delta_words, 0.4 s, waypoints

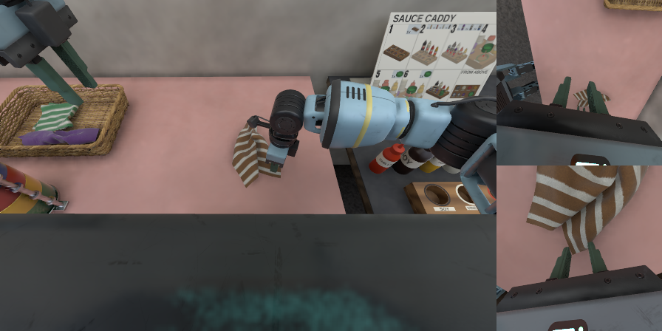R 84 511 303, 0 100 0, 33 0 94, 33. L -275 213 267, 0 100 0, 16 0 99, 31. Base. Head 0 60. Camera 1354, 0 87 50, 100 0 0

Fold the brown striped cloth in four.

R right 1 down 2 near 3 ccw 1 L right 0 B500500500
